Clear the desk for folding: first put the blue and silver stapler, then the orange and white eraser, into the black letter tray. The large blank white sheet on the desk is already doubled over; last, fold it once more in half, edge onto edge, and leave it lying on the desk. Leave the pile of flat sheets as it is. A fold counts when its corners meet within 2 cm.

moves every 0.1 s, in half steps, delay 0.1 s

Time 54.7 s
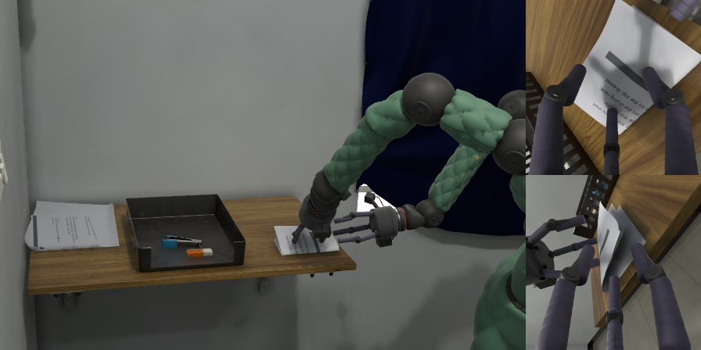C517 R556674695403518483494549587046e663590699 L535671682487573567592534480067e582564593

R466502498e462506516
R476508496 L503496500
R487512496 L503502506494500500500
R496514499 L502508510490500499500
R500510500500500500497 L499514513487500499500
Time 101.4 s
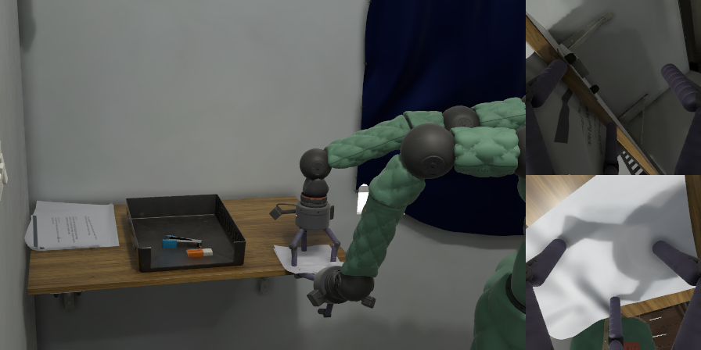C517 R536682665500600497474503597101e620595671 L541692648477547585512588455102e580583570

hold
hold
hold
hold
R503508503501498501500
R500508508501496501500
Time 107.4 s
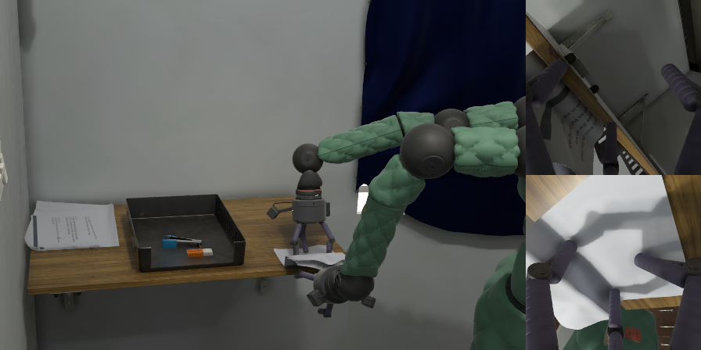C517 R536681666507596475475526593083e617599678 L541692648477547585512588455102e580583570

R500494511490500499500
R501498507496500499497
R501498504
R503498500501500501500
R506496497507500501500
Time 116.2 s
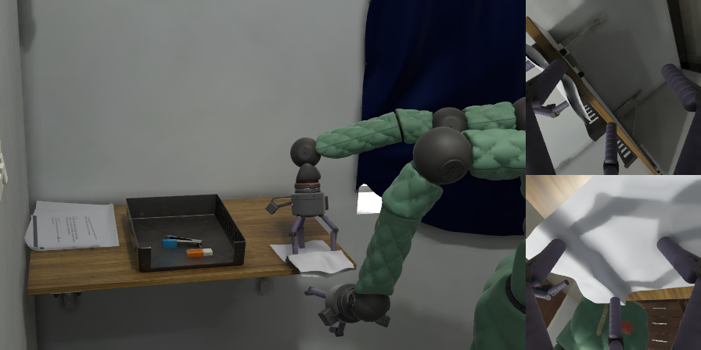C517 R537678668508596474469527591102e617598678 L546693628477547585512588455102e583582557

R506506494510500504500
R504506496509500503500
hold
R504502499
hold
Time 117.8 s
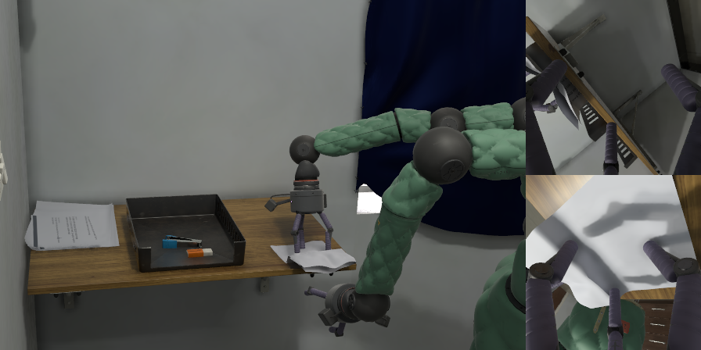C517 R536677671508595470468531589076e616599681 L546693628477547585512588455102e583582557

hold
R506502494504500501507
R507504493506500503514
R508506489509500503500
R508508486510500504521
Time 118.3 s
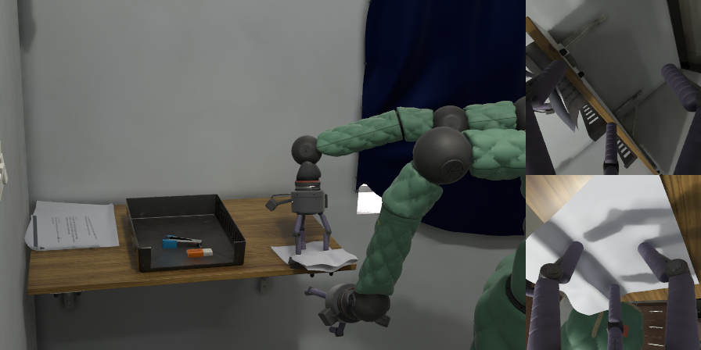C517 R536677671506596474467527591071e617598680 L546693628477547585512588455102e583582557

R508510486513500504500
R507508487513502504516
R507506490513500504500
R506506491513500504500e508502483
R504504493510500504500e506504486
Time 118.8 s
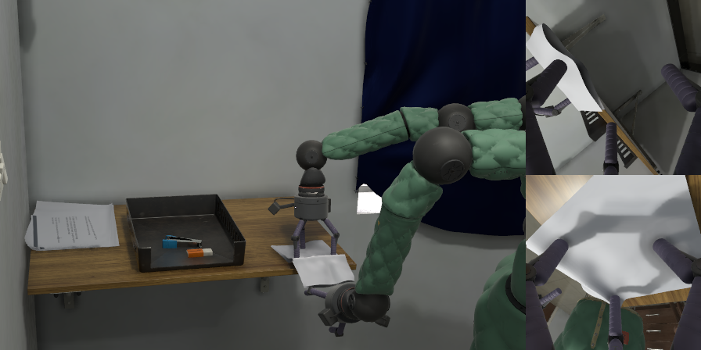C517 R537680668504598482467518593098e619595677 L546693628477547585512588455102e583582557

R504502496e500506492
Re499508496
hold
hold
hold
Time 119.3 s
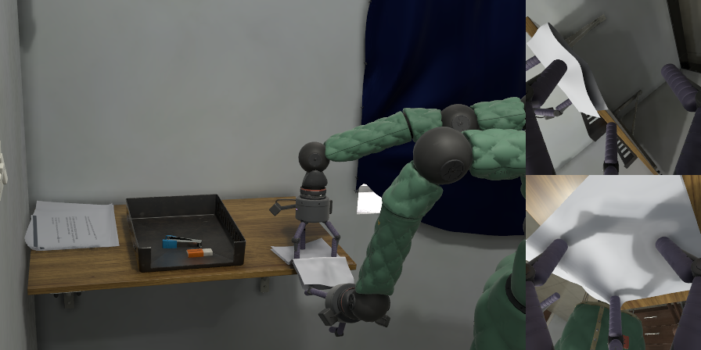C517 R537680667502599486467514593099e620595675 L546693628477547585512588455102e583582557

hold
R504496504494496497493
R506490508486492494490
R504488513482488493490
R503486517480486492500
R503488517480484492490
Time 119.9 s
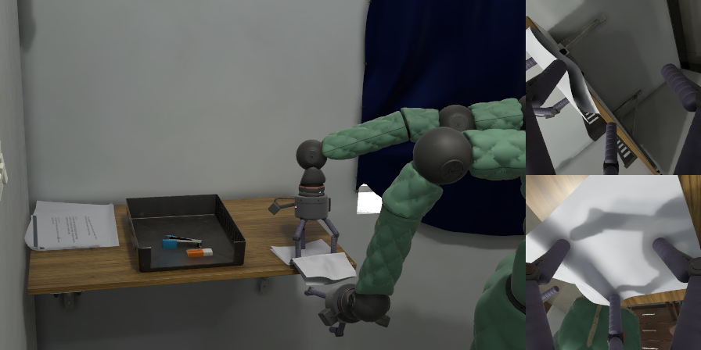C517 R537679669505598481463520591090e619596677 L546693628477547585512588455102e583582557

R503490517482484493490
R503494514486484494490
R504498510493486496490
hold
R506500503499494499507
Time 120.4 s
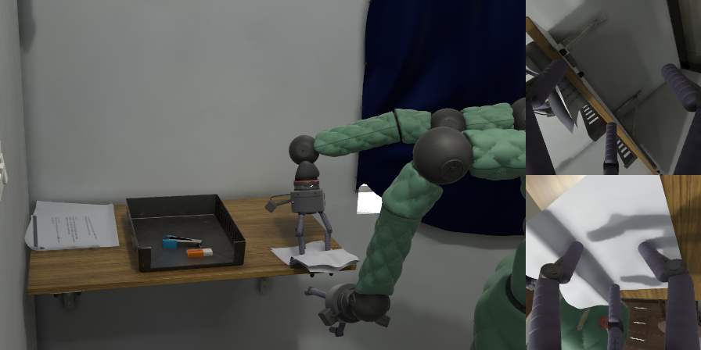C517 R537677672511596474455529585070e616599680 L546693628477547585512588455102e583582557

R507502499501498501500
R510504493504500501515
R510506487507502504500
R510508484510504504520
R507508487513506507500
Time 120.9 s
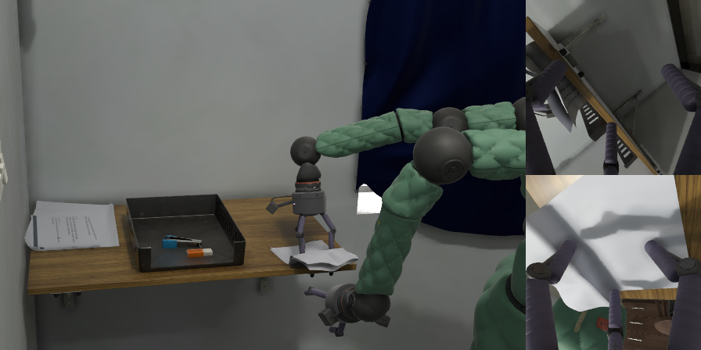C517 R538678670510597476454526585090e616598679 L546693628477547585512588455102e583582557

R506506489513508507505
R506508489513508507500
R504508490511508506500
R504506493509506506500
R504504496
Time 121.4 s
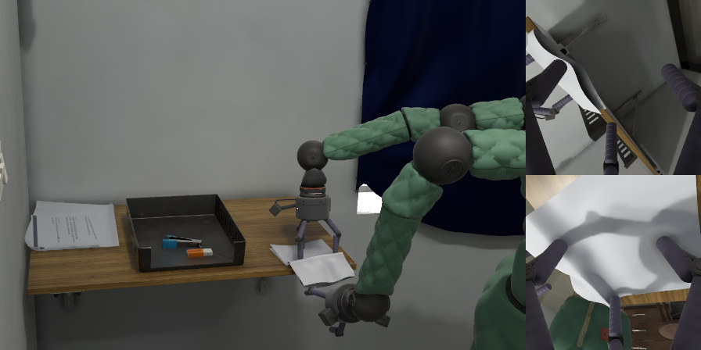C517 R538680668505599485458516589099e619595677 L546693628477547585512588455102e583582557

hold
hold
hold
R501502496499506499500
R500502494499514499500
R497502492499518499500
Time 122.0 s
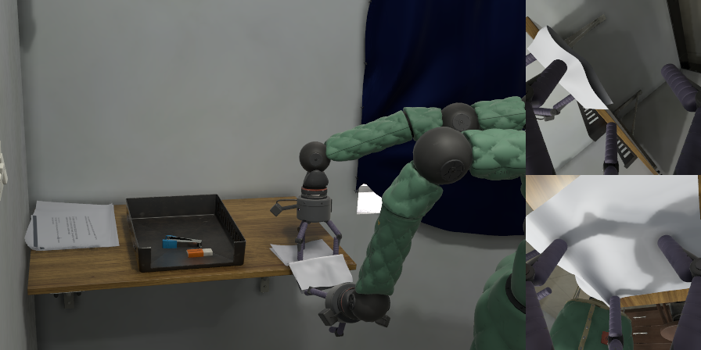C517 R538680668503599487459513590099e620595676 L546693628477547585512588455102e583582557

R496500493497520497490
R497496497491514497490
R499490504486508494490
R500486511480504495500
R500486514479500493490
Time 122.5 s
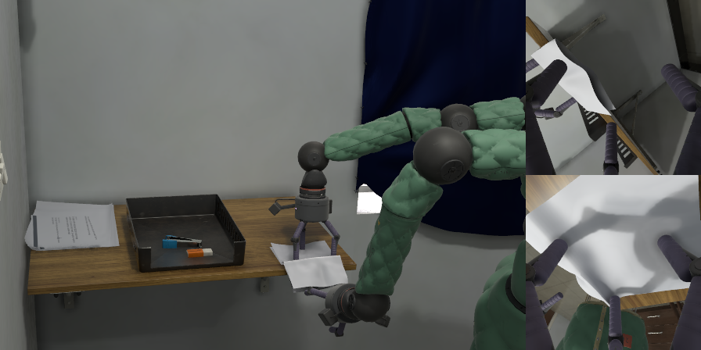C517 R537679667503599485469515594096e620595676 L546693628477547585512588455102e583582557

R499488516482500493490
R500486517486500494490
R499484516491500497490
R500484511497502500500
R500488506501502501483
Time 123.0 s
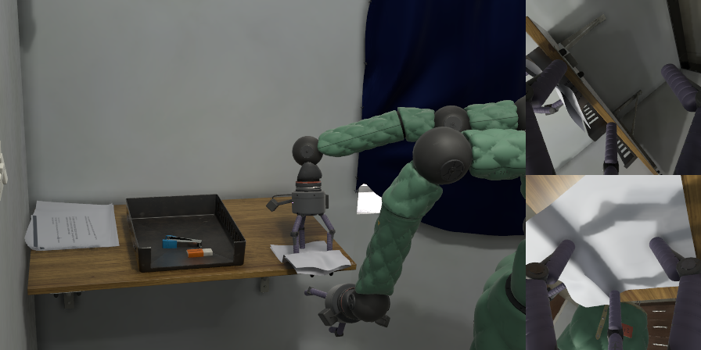C517 R536677670506596474470527592082e617597680 L546693628477547585512588455102e583582557

hold
hold
hold
hold
hold
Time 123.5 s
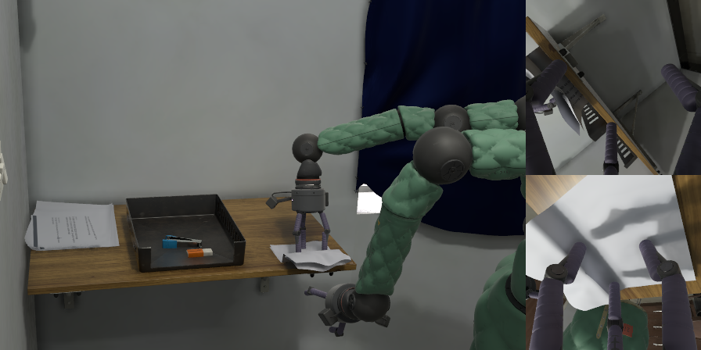C517 R536676671506597475471526592065e617597680 L546693628477547585512588455102e583582557

R504496501
hold
hold
hold
R503498500494498497500
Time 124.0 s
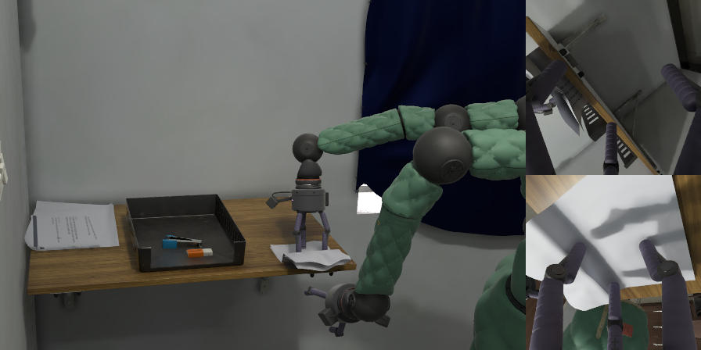C517 R536676671506597475471526592065e618597680 L546693628477547585512588455102e583582557

R504502499489496497500
R504506499489496497500
R504506499491496497500
R504506499
R504506499499498499507
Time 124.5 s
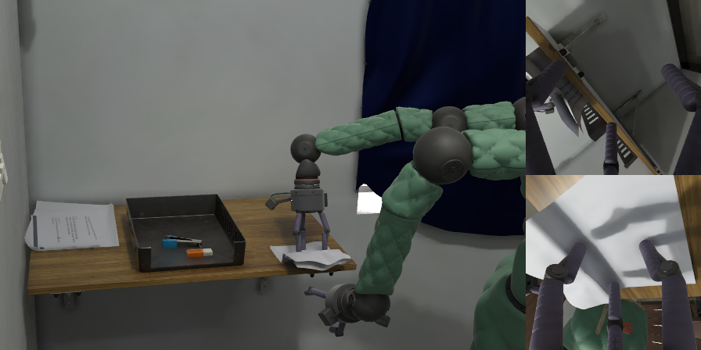C517 R536676671507595470470531590065e616598681 L546693628477547585512588455102e583582557

R506508494501500501500
R507508490504500501515
R508510486509500503500
R508510486513502504512
R508508486514504506500
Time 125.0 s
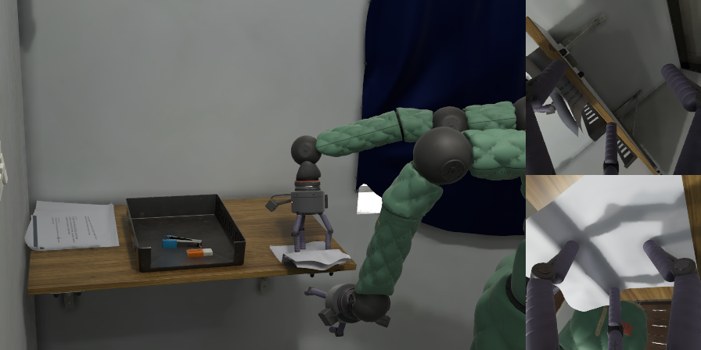C517 R536677669507596473469528591082e617597679 L546693628477547585512588455102e583582557

R508508486514504506506
R507508487516506504500
R503508489516506504504
R503508489513504504500
R503504491510502504500
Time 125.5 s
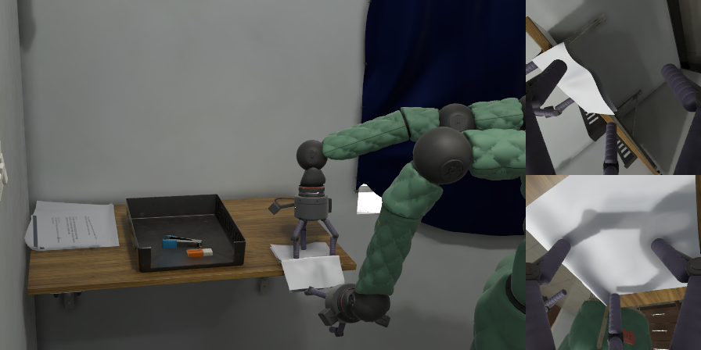C517 R537679667503598483471518594096e619595676 L546693628477547585512588455102e583582557

R504502496
hold
hold
hold
hold
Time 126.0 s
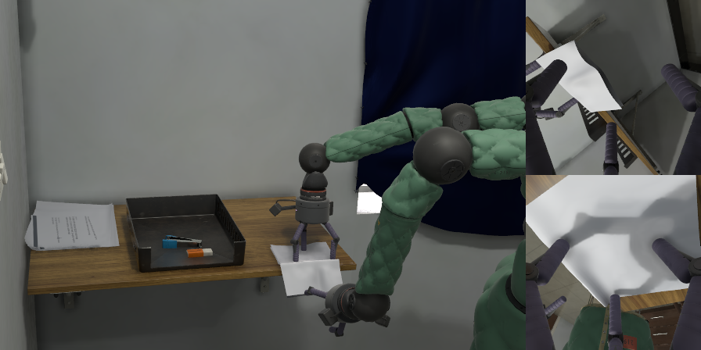C517 R537680666501599487472513595096e620595675 L546693628477547585512588455102e583582557

hold
R501502504490500496500
R500502508480500495500
R500502514472500492500
R499502516467500490490
R499502518469502492490
R497500517473504493490
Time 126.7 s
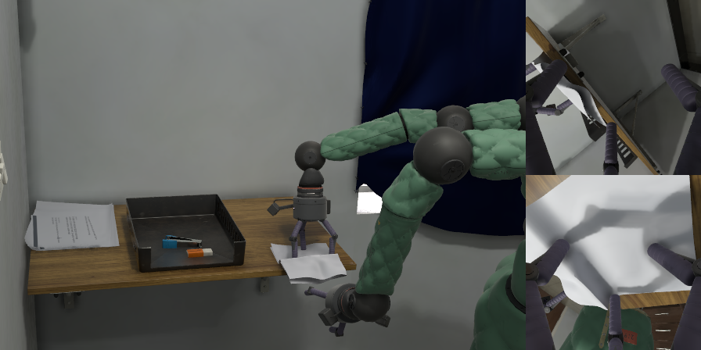C517 R536680668505597476473524593096e618597678 L546693628477547585512588455102e583582557

R497498514482508496500
R499496510489510497495
R500496506
hold
hold
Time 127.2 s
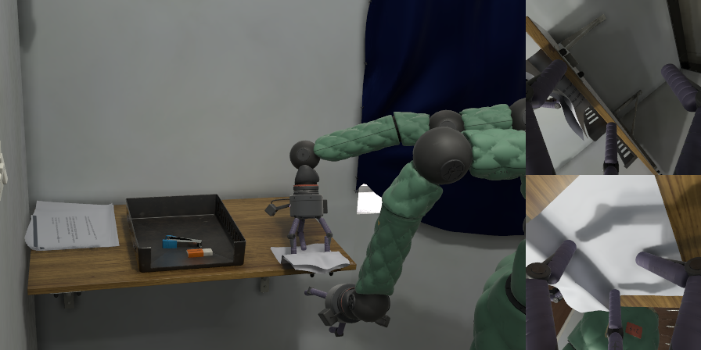C517 R535680670507593465478536591085e616601682 L546693628477547585512588455102e583582557

hold
hold
hold
hold
R504500496500498500511
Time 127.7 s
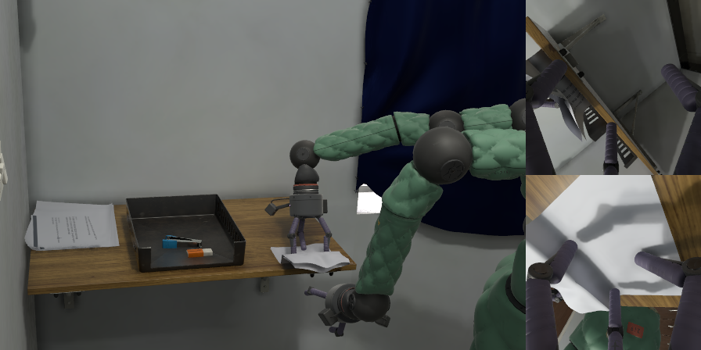C517 R535680670506593464478536591082e616601683 L546693628477547585512588455102e583582557

R506500491e499512493
hold
R506500494501498499500
R504498496506500500500
R504496496510500501500
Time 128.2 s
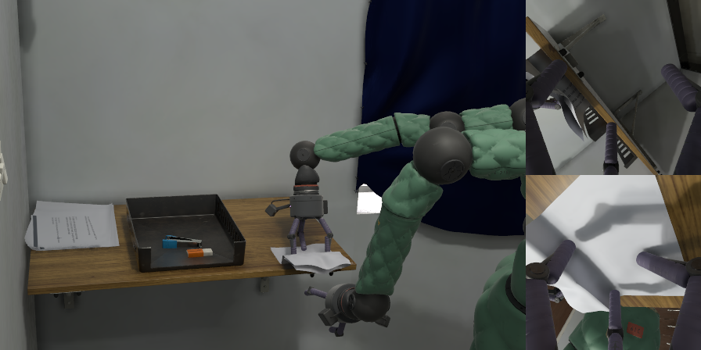C517 R535680669507593465478536591092e616602682 L546693628477547585512588455102e583582557

R504496493513500504500
R506496491517500505500
R506496491517500505500
R506496491517500505500
R506498489516500504497
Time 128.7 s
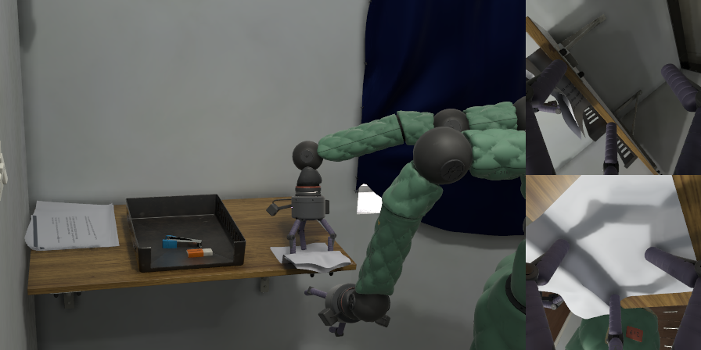C517 R536680668505596474477527594096e618599679 L546693628477547585512588455102e583582557

R504498490516500504508
R506500489516500504500
R506500489516500504500
R506502491514500503500
R506502494511500503490
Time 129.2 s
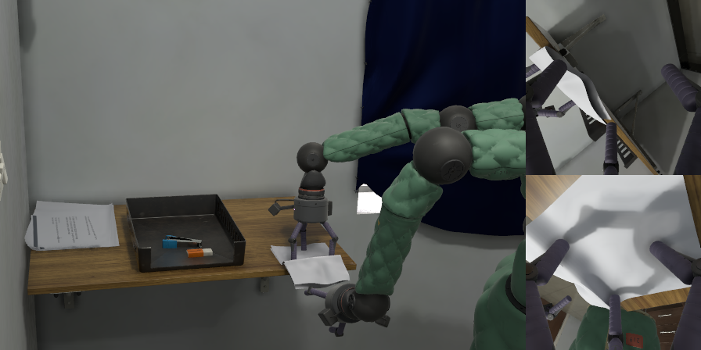C517 R536680666502599485476515596096e620596675 L546693628477547585512588455102e583582557

R503500497507500501510
R504500499
hold
hold
R504502499499500499507
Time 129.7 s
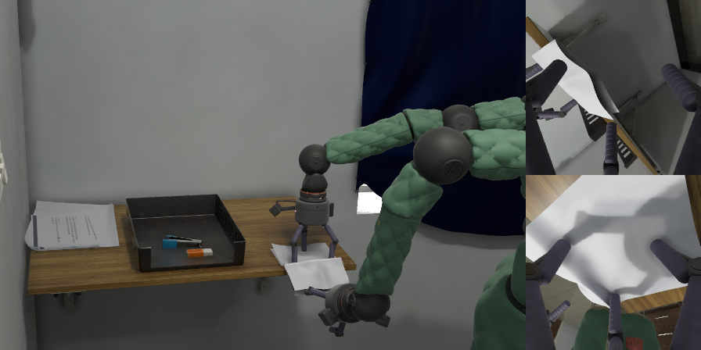C517 R536680665500600490476510597089e620595673 L546693628477547585512588455102e583582557

hold
hold
hold
hold
hold
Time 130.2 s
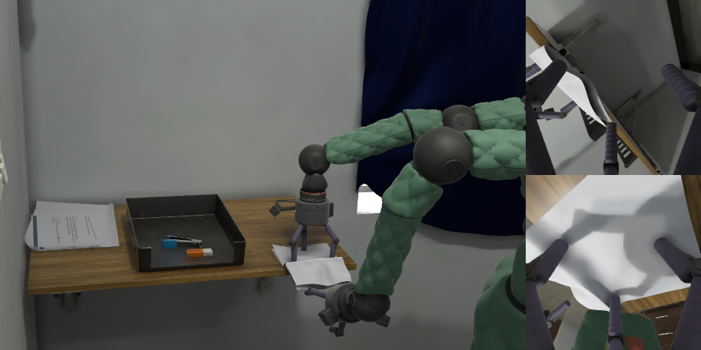C517 R536681665501600490477510597098e620595673 L546693628477547585512588455102e583582557

hold
hold
hold
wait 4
R503494508491498497490
R502488516484498493490
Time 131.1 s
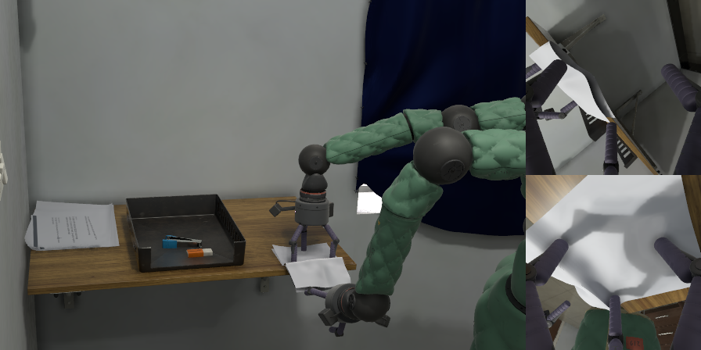C517 R536681665501600490477510597098e620595673 L546693628477547585512588455102e583582557

R499484524477498492490
R497482525476498493500
R497482525477498495490
R499482521482496496472
R500482517490498499500
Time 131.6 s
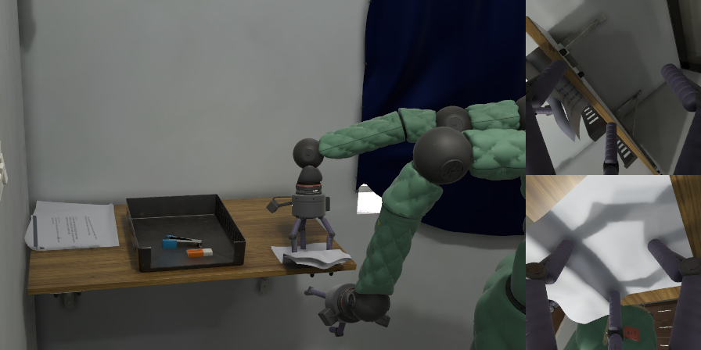C517 R536678669506597478476523594087e617597678 L546693628477547585512588455102e583582557

R502484510497498500500
hold
hold
R501494501
hold
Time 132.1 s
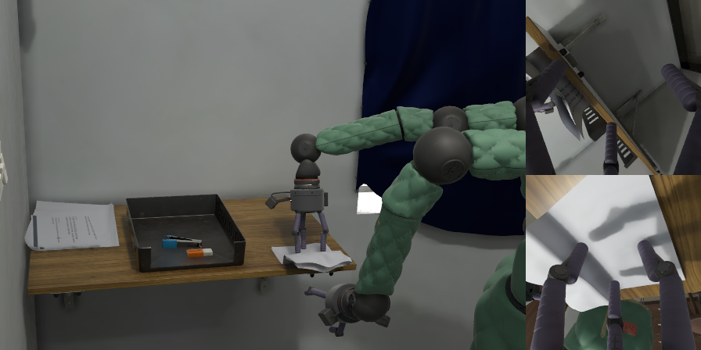C517 R535676671507597475475526593061e617598680 L546693628477547585512588455102e583582557

hold
hold
hold
hold
R504496499497498503508
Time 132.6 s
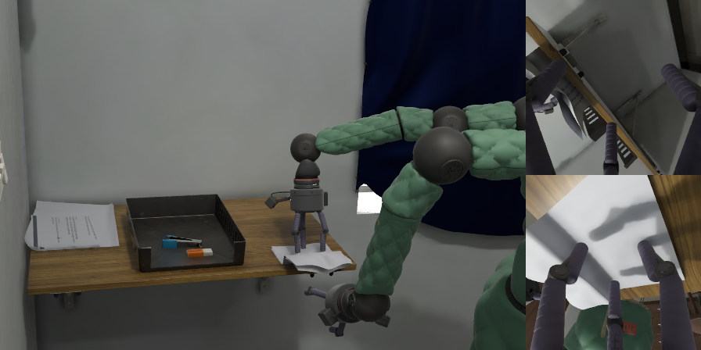C517 R535676671507597475475526593061e617598680 L546693628477547585512588455102e583582557

R507496496493494507500
R511496491486488514500
R515496487480484517500
R517494486478482520500
R515494484478482520500
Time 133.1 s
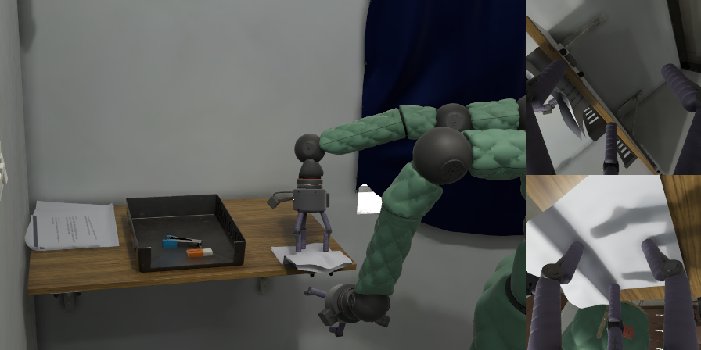C517 R536676670503595469468530590069e619596681 L546693628477547585512588455102e583582557

R513496487482486516500
R510496490485490513503
R508498494
R506500497490500504500
R504502496
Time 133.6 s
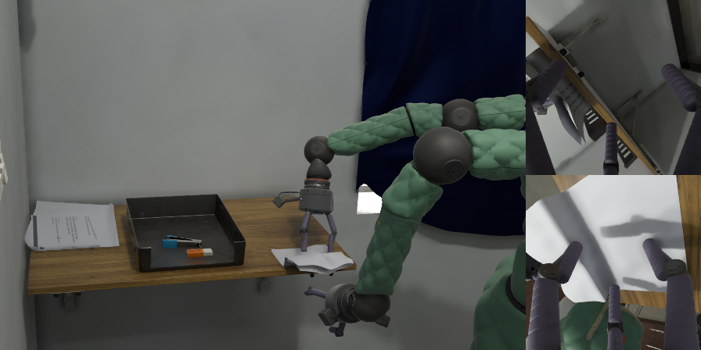C517 R538676667496591458457536583072e624594684 L546693628477547585512588455102e583582557

R504504496496504499507
R503504491500508497500
R501506490506512497506
R501506487508514497500
R501506487514514497505
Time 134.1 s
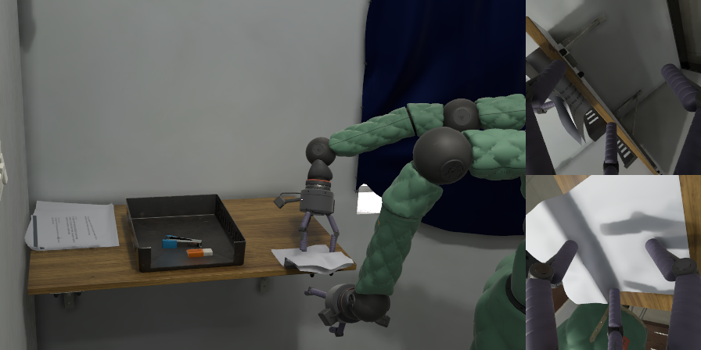C517 R538676666495590457460538584084e624594684 L546693628477547585512588455102e583582557

R503506486516514496500e501504476
R500506486517512494505e497504475
R500508486517512494500e494506475
R500506489517510494500
R503504491513506496500
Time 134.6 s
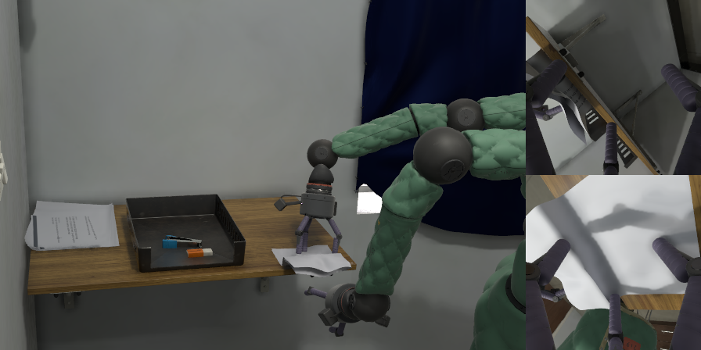C517 R537677664494594467469529590095e625593680 L546693628477547585512588455102e583582557

hold
R503502497
hold
hold
hold
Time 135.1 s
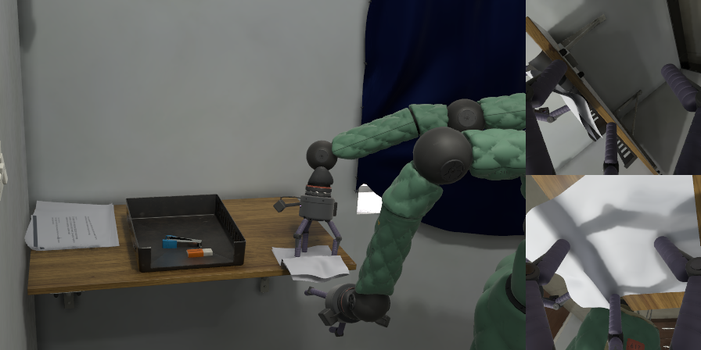C517 R537678663494596473472524593095e624593678 L546693628477547585512588455102e583582557

hold
R503496503
R503492506
R501488507
R500484508500500500490
R499486510507504499500
R499492510514506497490
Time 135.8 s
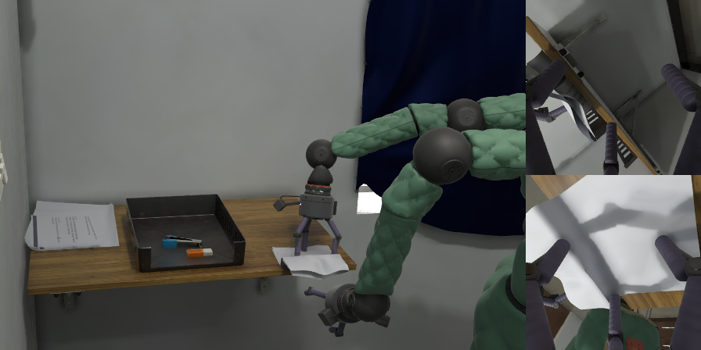C517 R537677664495596473472525593095e624592678 L546693628477547585512588455102e583582557

R497496509520506494500
R497500509523506494480
R494500509525508494500
R496502507525508494483
R497502506523508494500
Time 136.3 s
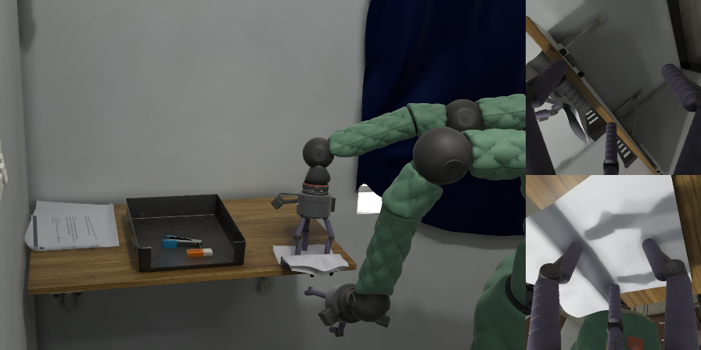C517 R536677665497599485476514596069e622592675 L546693628477547585512588455102e583582557

R496502504520506497500e487530473
R496500504517504497500e495554468
R500500503513504498500e500562469 L503484500494500500500
L503468497489500497500
R504502501 L501452496482500496500
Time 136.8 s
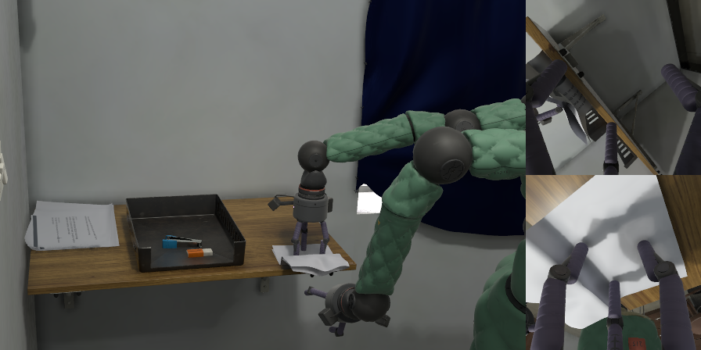C517 R534678666500600498480501598061e621599670 L546692628477547585512588454102e583581557

R504506501 L503442494477500495500
R504512501 L503438497473500493500
R503516500 L500436500472500492500
R503512500 L497442514476500493500
L493454527482500496500
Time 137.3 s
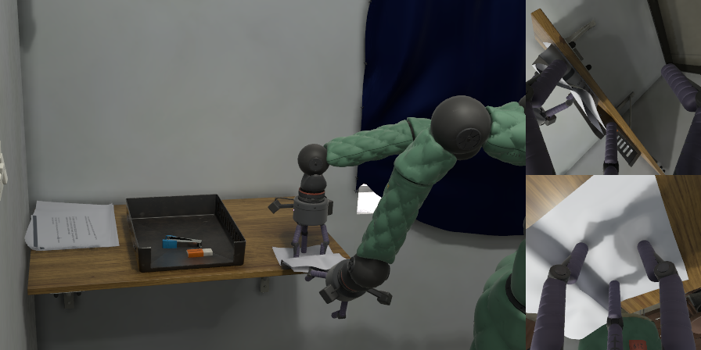C517 R535679666500600500481500598061e621602668 L546682627479561577516579441102e591566559

R501508507500498500500 L491470541
R499508516500496500500e490500510 L486482551
R499508524500494500500e487496516 L486490557
R497508528500494500500e487492519 L485494561
R498508531500494500500e487496519 L485496561
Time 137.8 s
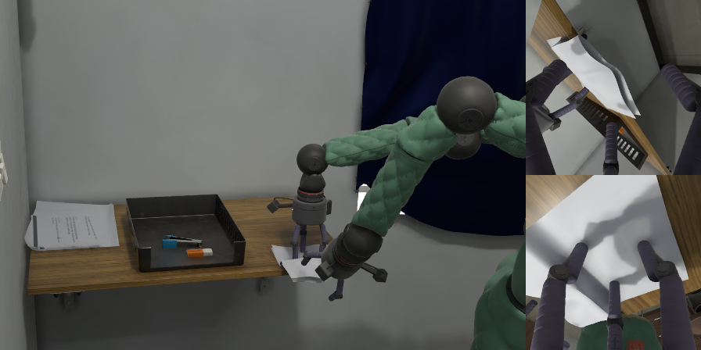C517 R534679668500600500480500598061e620601669 L544676635481567572517574435102e592561564

R498508531500492500500e487496519 L487496562
R498508531e487498519 L485496561
R499508530500492500500e487496519 L485496561
R500508523 L486496557
L489496551
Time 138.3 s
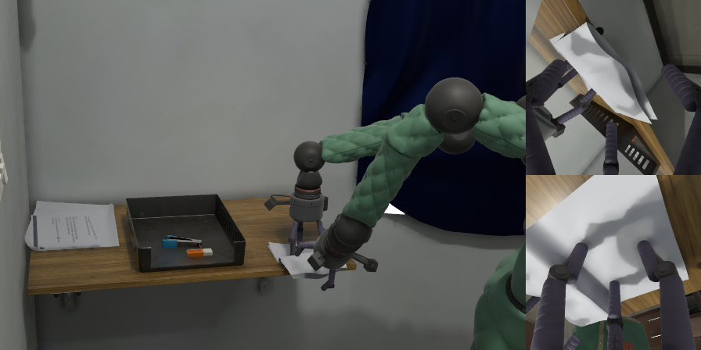C517 R532679673500600500476500597061e618599673 L540676647481567571517574435102e588562571

L492496537
R504508504 L496498521
hold
L501496504
hold
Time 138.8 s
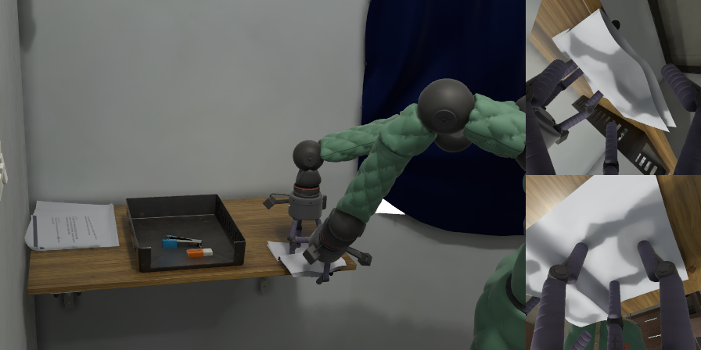C517 R532679675500600500474500597061e618599674 L538676654481567572517574435102e586564575

hold
hold
L499500510504498499500
L497504520508496500500
L495506528513492498500
L495506531513492498500
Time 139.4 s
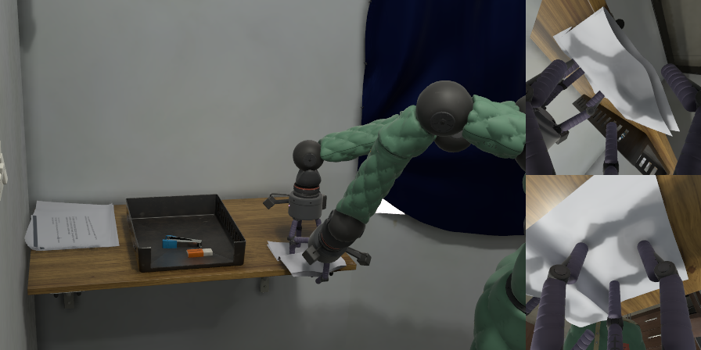C517 R532679675500600500474500597061e618599674 L538677656480565573518576437102e586565576

L493506530514492497500e494532514
L496508527513492498500
L497508520510494498500
L500508514
L500508506
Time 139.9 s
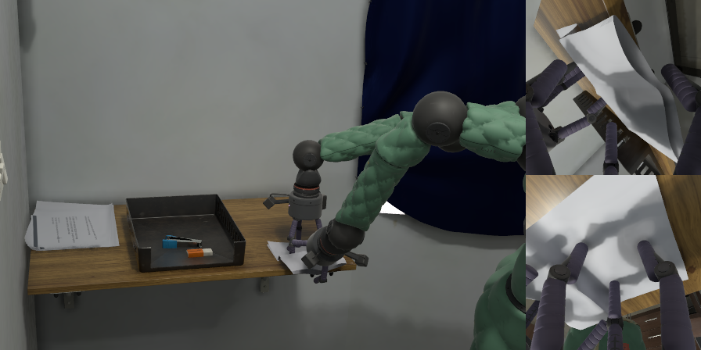C517 R532679675500600500474500597061e618599674 L536679661477559577523580445102e585570578

L503508503
L501504499
L503504497500502500500
L504504493500504500500
L506504491501506501500
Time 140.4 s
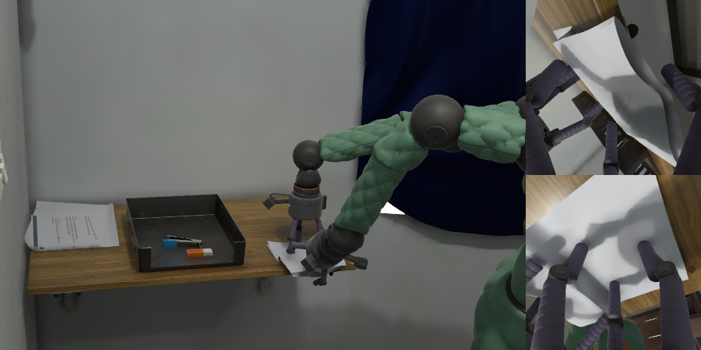C517 R532679675500600500474500597061e618599674 L536681661477559578523581446102e584572579

L504506490501506501500
L506508491501506501500
L503508491501506501500
L503508491
L501508493500504503500
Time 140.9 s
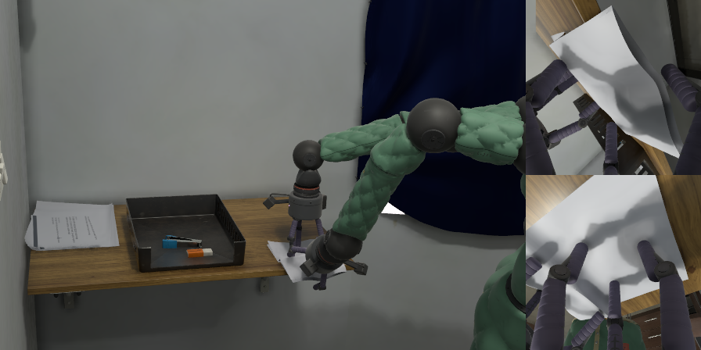C517 R532679675500600500474500597061e618599674 L537682659480558579520581446102e583573577

L503510494501504504500
L503510494501504504500
L504510496
L503510497500502503500
L501510499499502504500
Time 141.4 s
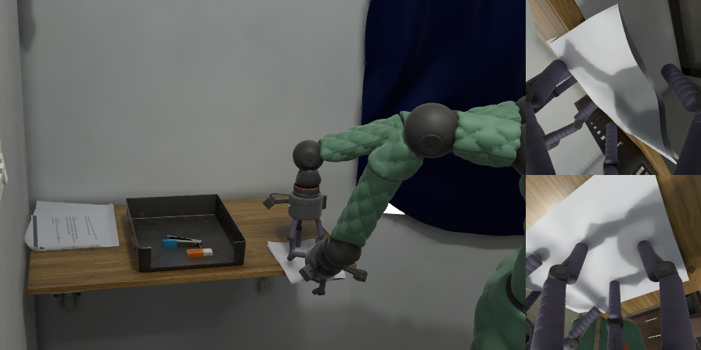C517 R532679675500600500474500597061e618599674 L537685657481557580517582446102e582575577

L501510499500502506500
L501510499
hold
L501508501
hold
